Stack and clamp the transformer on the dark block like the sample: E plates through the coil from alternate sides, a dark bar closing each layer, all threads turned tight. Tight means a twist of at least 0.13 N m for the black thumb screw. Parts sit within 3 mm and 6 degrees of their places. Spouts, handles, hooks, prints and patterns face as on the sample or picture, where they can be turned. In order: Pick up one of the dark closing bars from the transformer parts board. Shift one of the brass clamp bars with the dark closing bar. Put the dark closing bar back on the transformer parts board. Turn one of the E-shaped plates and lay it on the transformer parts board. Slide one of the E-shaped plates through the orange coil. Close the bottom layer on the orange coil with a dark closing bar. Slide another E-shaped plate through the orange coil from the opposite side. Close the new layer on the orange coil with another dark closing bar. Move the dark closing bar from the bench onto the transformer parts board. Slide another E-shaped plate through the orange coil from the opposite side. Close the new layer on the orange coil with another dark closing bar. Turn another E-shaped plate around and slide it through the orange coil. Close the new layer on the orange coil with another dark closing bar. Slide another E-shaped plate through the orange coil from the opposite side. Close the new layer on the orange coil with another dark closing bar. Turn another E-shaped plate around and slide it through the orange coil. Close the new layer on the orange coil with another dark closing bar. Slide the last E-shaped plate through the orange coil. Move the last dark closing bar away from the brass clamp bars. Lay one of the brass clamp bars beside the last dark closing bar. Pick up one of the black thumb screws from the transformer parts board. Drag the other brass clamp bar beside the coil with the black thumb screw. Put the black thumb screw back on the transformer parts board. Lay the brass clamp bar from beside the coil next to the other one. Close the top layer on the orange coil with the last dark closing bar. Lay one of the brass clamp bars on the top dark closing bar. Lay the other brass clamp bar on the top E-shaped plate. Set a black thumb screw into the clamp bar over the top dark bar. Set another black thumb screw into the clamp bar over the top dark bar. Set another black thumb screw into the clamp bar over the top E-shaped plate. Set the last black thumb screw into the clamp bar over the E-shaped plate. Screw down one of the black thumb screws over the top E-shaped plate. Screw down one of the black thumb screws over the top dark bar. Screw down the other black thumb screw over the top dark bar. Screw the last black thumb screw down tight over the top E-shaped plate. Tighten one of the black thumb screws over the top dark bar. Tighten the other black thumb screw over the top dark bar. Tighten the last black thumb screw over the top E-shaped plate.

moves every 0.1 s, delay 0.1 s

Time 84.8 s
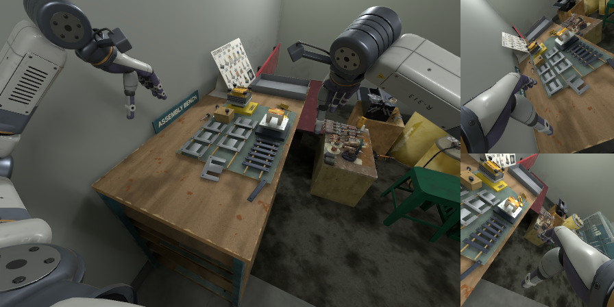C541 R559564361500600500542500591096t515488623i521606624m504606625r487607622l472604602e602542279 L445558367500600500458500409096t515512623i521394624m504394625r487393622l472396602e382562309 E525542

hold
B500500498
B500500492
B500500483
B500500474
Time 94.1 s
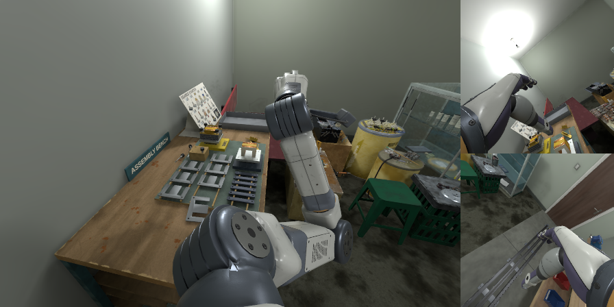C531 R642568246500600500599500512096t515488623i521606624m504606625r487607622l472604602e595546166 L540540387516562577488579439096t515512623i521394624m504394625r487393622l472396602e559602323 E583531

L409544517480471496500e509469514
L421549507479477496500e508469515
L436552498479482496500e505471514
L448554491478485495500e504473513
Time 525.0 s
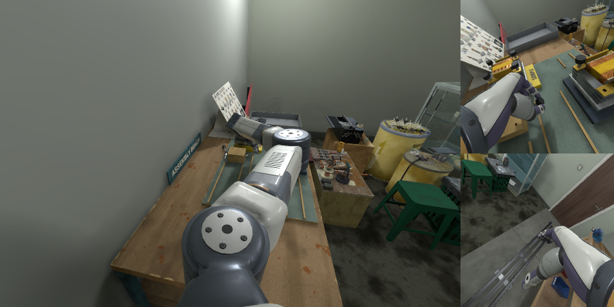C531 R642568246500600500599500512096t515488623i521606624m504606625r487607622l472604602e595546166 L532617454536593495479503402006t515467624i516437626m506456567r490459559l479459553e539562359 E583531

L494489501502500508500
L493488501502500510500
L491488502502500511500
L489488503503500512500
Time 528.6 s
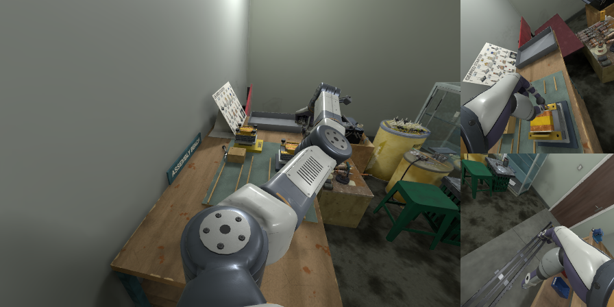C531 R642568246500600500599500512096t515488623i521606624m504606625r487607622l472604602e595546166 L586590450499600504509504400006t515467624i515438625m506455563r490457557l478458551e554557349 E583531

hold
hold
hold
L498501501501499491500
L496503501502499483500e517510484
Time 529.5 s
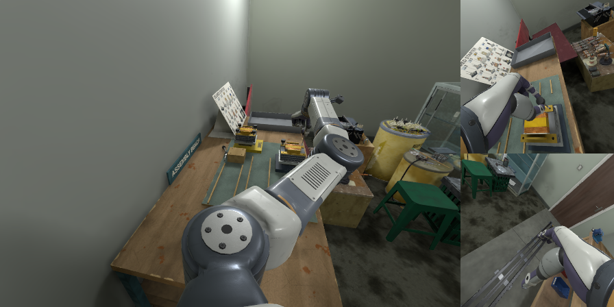C531 R642568246500600500599500512096t515488623i521606624m504606625r487607622l472604602e595546166 L585592450516599506510505401006t515467624i515438625m506455563r490457557l478458551e559560344 E583531

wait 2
L500501500
L500502500
L500502500
L500502500
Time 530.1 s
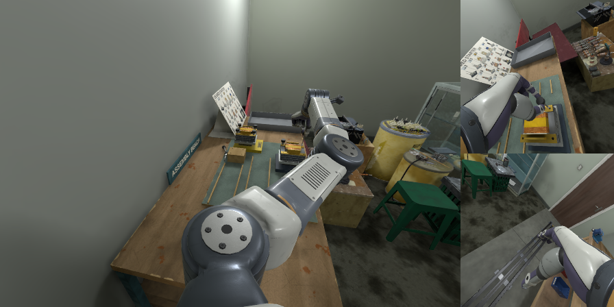C531 R642568246500600500599500512096t515488623i521606624m504606625r487607622l472604602e595546166 L585592450515599506510505401006t515467624i515438625m506455563r490457557l478458551e559560344 E583531

L500502500
L500502500
L500502499
L500502499
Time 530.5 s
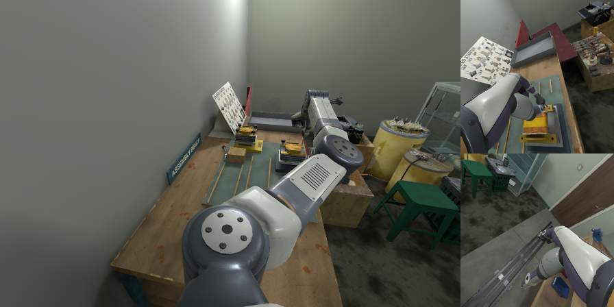C531 R642568246500600500599500512096t515488623i521606624m504606625r487607622l472604602e595546166 L585593450515599506510505401006t515467624i515438625m506455563r490457557l478458551e559561344 E583531

hold
hold
hold
L500502500
L500503500
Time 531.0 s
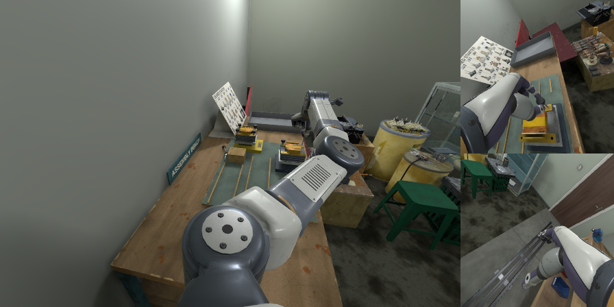C531 R642568246500600500599500512096t515488623i521606624m504606625r487607622l472604602e595546166 L585594450515599506510505401006t515467624i515438625m506455563r490457557l478458551e559561343 E583531

L500504499
L500504499
L500504500
L500503500
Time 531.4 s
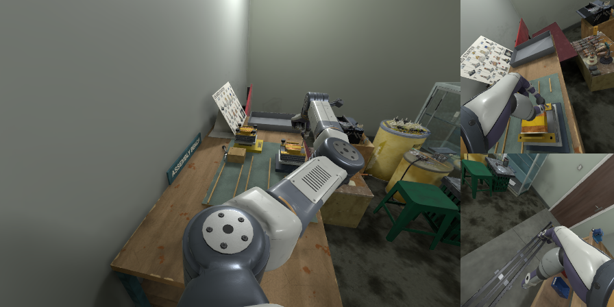C531 R642568246500600500599500512096t515488623i521606624m504606625r487607622l472604602e595546166 L585595450515599506510505401006t515467624i515438625m506455563r490457557l478458551e560562343 E583531

L499502500
hold
hold
hold
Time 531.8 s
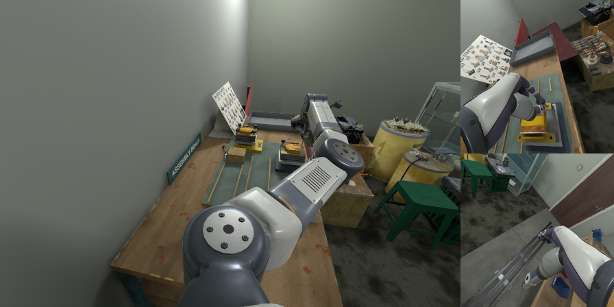C531 R642568246500600500599500512096t515488623i521606624m504606625r487607622l472604602e595546166 L585596450515599506510505401006t515467624i515438625m506455563r490457557l478458551e560563343 E583531

L501501500
L501502500
L500503500
L499504500
L500504500
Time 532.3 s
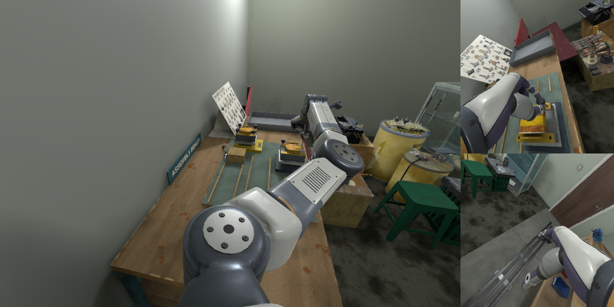C531 R642568246500600500599500512096t515488623i521606624m504606625r487607622l472604602e595546166 L585597450515599506510505401006t515467624i515438625m506455563r490457557l478458551e560563343 E583531

L500503500
hold
hold
hold
L500502500
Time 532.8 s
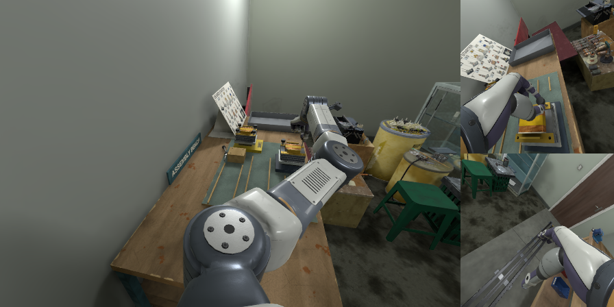C531 R642568246500600500599500512096t515488623i521606624m504606625r487607622l472604602e595546166 L585598450515599506510505401006t515467624i515438625m506455563r490457557l478458551e560564343 E583531

L500503500
L500504500
L500504500
L500504500
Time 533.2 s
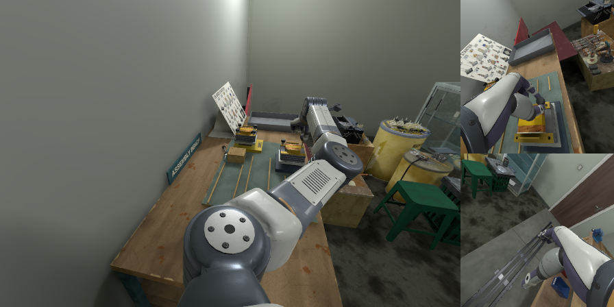C531 R642568246500600500599500512096t515488623i521606624m504606625r487607622l472604602e595546166 L585599450515599506510505401006t515467624i515438625m506455563r490457557l478458551e560564343 E583531

L501503500
L501502500
hold
L499500500
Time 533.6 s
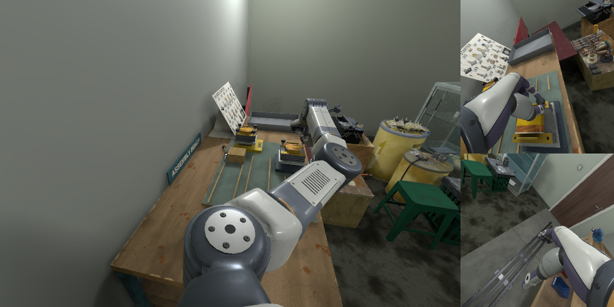C531 R642568246500600500599500512096t515488623i521606624m504606625r487607622l472604602e595546166 L585601450515599506510505401006t515467624i515438625m506455563r490457557l478458551e560565343 E583531

hold
Lt501490498i502511497r500499499
Lt500497499i500504499r500500499
Lt500501500i500499500r500501500
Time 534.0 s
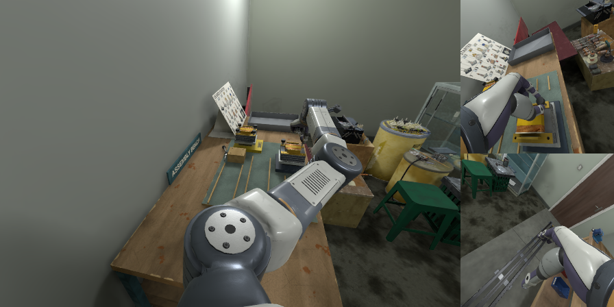C531 R642568246500600500599500512096t515488623i521606624m504606625r487607622l472604602e595546166 L585601450515599506510505401006t515467625i516438626m506455563r490457556l478458551e560565343 E583531

Lt500503500i499497500r500500501
Lt500504500i500495500
Lt500512499i500488499m500502503r500501504l501502502
Lt500510500i500491500m500501503r500501504l500501503
